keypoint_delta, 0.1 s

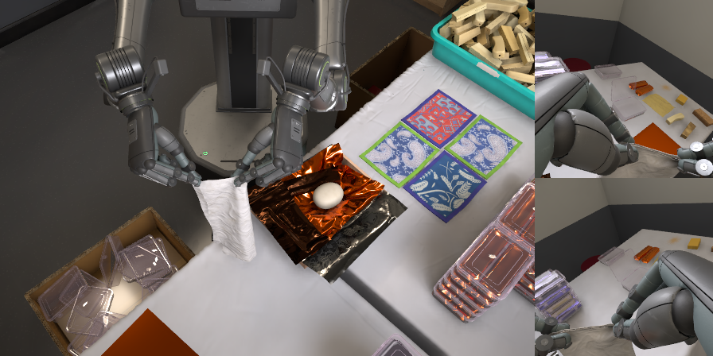R -126 745 484, 72 66 -22, -29 0 -96, 0, tips 14 50 148, 22 61 150, 8 54 74, -12 51 67, -26 49 60. L -35 745 485, -71 64 -28, -37 -1 93, 0, tips 18 -45 149, 20 -61 149, 8 -54 75, -12 -51 67, -26 -50 60. Camera 1842, 2 84 55, 100 -2 0

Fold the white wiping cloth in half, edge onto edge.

R500500500t505515495i500485494m500500500r500499500l501500500 L500500500500500500500500500t502481494i503516494m500500500r499500500l501501500
